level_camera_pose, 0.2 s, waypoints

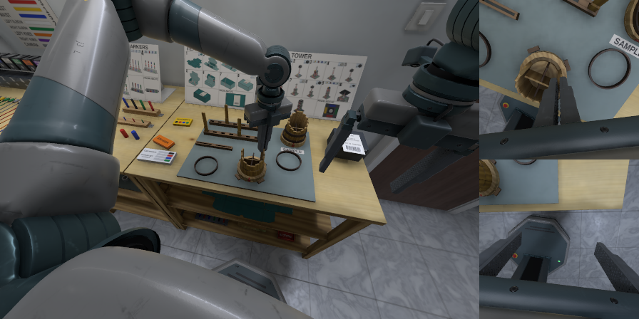R 249 276 192, 0 100 0, 93 0 -38, 128. L 80 399 398, 0 100 0, 93 0 37, 4. Base. Camera 521, 0 76 65, 100 0 0
R562569298500600500593500462128 L520600350500600500593500537004 B500500500

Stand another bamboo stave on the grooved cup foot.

L520600350500600500593500537019
